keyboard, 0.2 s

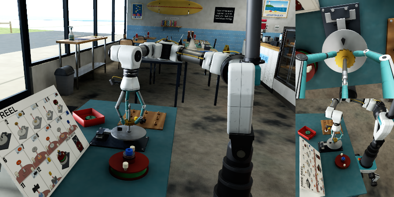R -63 431 1052, 0 100 0, 71 0 70, 49, tips 0 -30 198, 27 17 199, -27 16 199. Base. Camera 540, 1 29 96, 100 -5 0

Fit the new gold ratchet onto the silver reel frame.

> f17 s1 x15
